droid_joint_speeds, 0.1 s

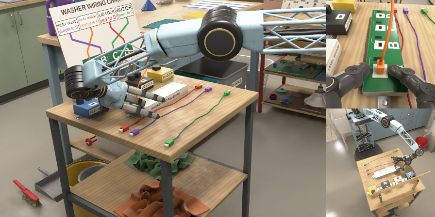R joints -24 86 -11 30 140 -95 34, 909 112 48, -7 -84 -53, -100 9 0, 33, tips 0 -31 176, 30 122 160, 0 25 178, -30 119 162. Torso joints 567. Base. Camera 40 1140 619, 53 -74 -41, -82 -57 -5

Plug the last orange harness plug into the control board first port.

[-0.03, 0.01, 0.02, -0.10, -0.01, -0.10, -0.03, 0.80, 0.000, 0.032, -0.001, 0.000, 0.005, -0.013, 0.000, 0.000, 0.000, 0.000, 0.000, 0.000, 0.000, 0.000, 0.000, 0.00]
